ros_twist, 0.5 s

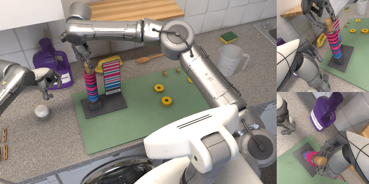R 697 83 301, -43 -17 -89, 87 19 -46, 26, tips 15 28 134, 26 70 135, 6 72 135, -11 46 60. L 654 236 245, -18 -19 -97, -72 69 0, 23, tips 15 -23 122, 17 -78 124, 7 -48 80, -11 -44 71. Camera -78 221 1054, 57 -28 -77, -41 -91 3

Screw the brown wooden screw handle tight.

right_twist: {linear: {x: 0.002, y: -0.003, z: 0.000}, angular: {x: 0.00, y: 0.00, z: -0.65}}
right_gripper: {position: 0.012}
right_thumb: {thumb_x: -0.002, thumb_y: -0.001, thumb_z: 0.002}
right_index: {index_x: 0.000, index_y: 0.000, index_z: 0.000}
right_middle: {middle_x: 0.000, middle_y: 0.000, middle_z: 0.000}
right_ring: {ring_x: 0.000, ring_y: 0.000, ring_z: 0.000}
left_twist: {linear: {x: 0.000, y: 0.000, z: 0.000}, angular: {x: 0.00, y: 0.00, z: 0.00}}
left_gripper: {position: 0.023}
left_thumb: {thumb_x: 0.000, thumb_y: 0.000, thumb_z: 0.000}
left_index: {index_x: 0.000, index_y: 0.000, index_z: 0.000}
left_middle: {middle_x: 0.000, middle_y: 0.000, middle_z: 0.000}
left_ring: {ring_x: 0.000, ring_y: 0.000, ring_z: 0.000}
